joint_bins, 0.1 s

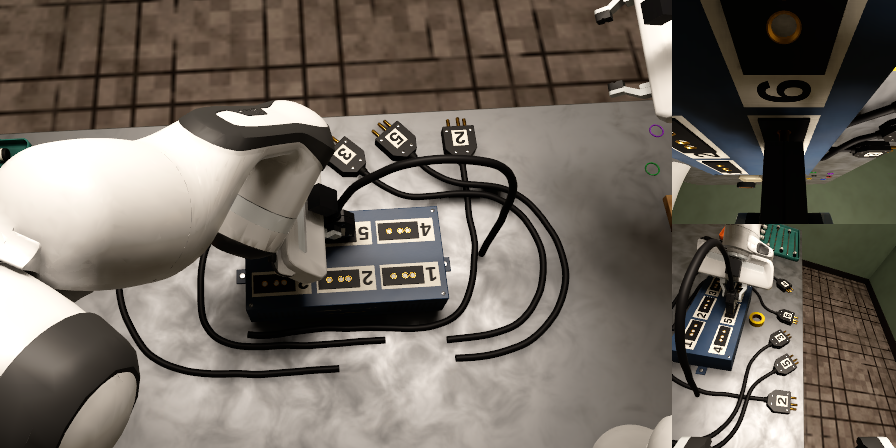R joints -8 -9 -5 134 58 71 41, 544 -321 1168, 15 80 -58, 97 1 26, 80. L joints 21 14 13 138 84 33 -136, 454 36 947, -4 -67 -74, 100 -6 0, 20. Camera 90 79 1827, 38 -5 -92, -12 -99 1

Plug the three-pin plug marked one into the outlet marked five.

128 128 128 128 128 128 128 255 128 131 128 127 130 127 125 0
